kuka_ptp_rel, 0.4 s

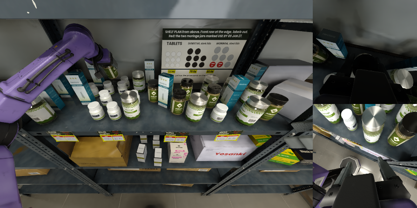R joints 141 106 97 124 -4 -143 54, 304 -392 1300, 43 31 -85, 57 -82 0, 76. L joints 113 43 99 81 -80 -93 69, 676 245 1357, 76 1 -65, 4 -100 3, 59. Torso joints 826. Base. Head 0 40. Camera 135 1 1552, 77 0 -64, 0 -100 0

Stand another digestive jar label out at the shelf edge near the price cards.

R: PTP_REL {A1 -0.09, A2 -0.27, A3 0.35, A4 -0.07, A5 0.35, A6 -0.20, A7 0.41}
L: PTP_REL {A1 -0.76, A2 6.04, A3 4.20, A4 13.96, A5 3.55, A6 6.09, A7 -6.78}
L: GRIP(53.3)
SET_torso({t1 -1.0})
